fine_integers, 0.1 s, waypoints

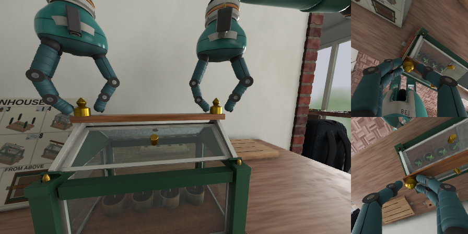R 321 -276 241, 0 0 -100, 79 62 0, 28, tips 0 -23 146, 12 22 147, -12 22 147. L 448 -57 241, 0 0 -100, -2 -100 0, 28, tips 0 23 145, 12 -22 146, -12 -22 147. Base. Head -38 8. Camera 181 -57 248, 78 -61 -14, -61 -79 0
32053,-27573,24061,-13694,-28244,34,2794,0,-2288,14554,1151,2217,14678,-1151,2216,14651,44816,-5663,24066,-31404,290,62,2820,0,2340,14514,1152,-2197,14635,-1152,-2183,14669,0,0,0,-6622,1403

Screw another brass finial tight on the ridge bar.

32090,-27619,24044,-3547,-31192,4,2764,0,-2297,14550,1152,2228,14673,-1152,2227,14645,44955,-5598,24081,-29766,-10063,59,2819,0,2295,14509,1151,-2192,14628,-1151,-2141,14664,-19,-15,-4,-6555,1402
